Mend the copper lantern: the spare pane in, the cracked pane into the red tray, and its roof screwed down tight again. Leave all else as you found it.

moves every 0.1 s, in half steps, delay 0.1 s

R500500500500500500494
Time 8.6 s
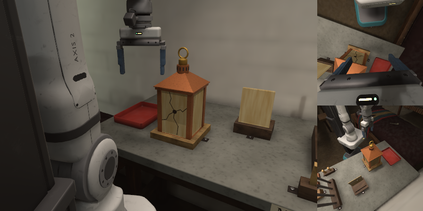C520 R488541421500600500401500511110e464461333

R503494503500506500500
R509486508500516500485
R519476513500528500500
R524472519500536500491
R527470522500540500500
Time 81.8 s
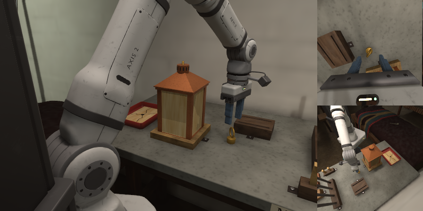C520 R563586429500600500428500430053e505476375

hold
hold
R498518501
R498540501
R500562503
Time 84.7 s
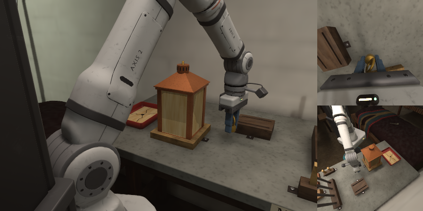C520 R561590428500600500434500425029e505477376

R454396502498470501500
R451398505498470501500
R447400509500472503500
R441402511501472502500
R436404515500472500500
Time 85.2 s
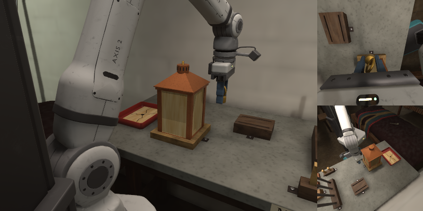C520 R548562429500600500457500410029e488467364

R435408519500470500500
R435412522498470501500
R433414526498472501500
R428418533500472500500
R429428540501472502500
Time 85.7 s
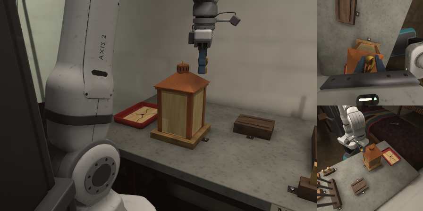C520 R533541434500600500479500402029e480464359

R443450544501476502500
R461476547501480502500
R480506538500486500500
R493522525500492500500
R501520510
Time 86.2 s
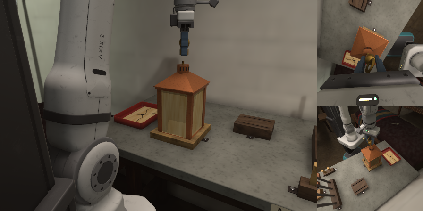C520 R520531445500600500499500400029e478464362

hold
R500500500
hold
hold
R500510500
R500520500
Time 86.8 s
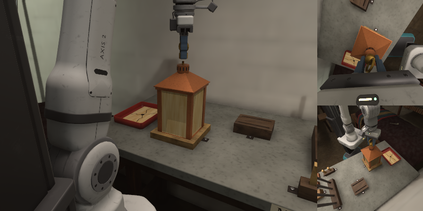C520 R520534446500600500500500400029e478465363

R500524500
R500520500
R502514499
hold
hold
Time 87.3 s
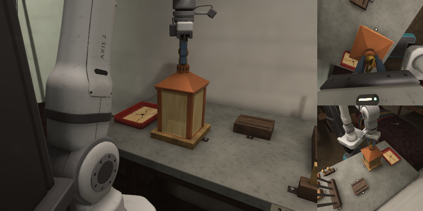C520 R520538446500600500500500400029e478465364

R501504502500546500500
R501504502500592500500
R501504502500620500500
R503504500500622500500
R503504500500622500500
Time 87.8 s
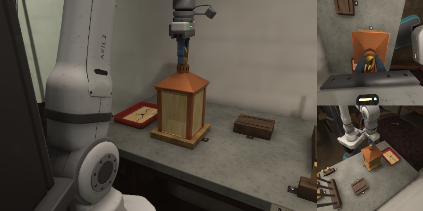C520 R520538446500600500452500412029e478465364

R502504499500622500500
R502504499501622502500
R502504499501622502500
R500504500500622500500
R500504500500622500500
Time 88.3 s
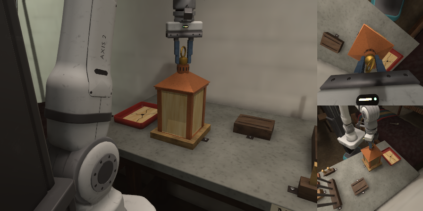C520 R521538446500600501400500507029e478465364

R500504500500622500500
R500504500500622500500
R500504500500622500500
R500504500500622500500
R500504500501622502500
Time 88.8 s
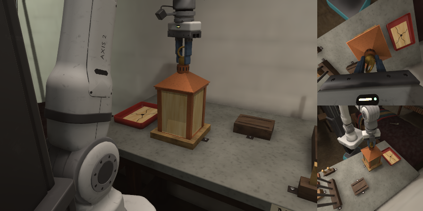C520 R521538446501600500447500585029e478465364

R500504500501622502500
R498504501501622502500
R498504501501622502500
R498502501501624502500
R498502501501624502500
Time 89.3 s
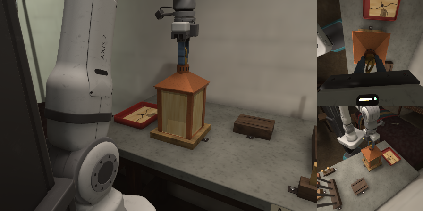C520 R521538446500600500546500589029e478465364

R498502501500622500500
R500502503500622500500
R500502503500622500500
R500502503500614500500
R500502503502576499500
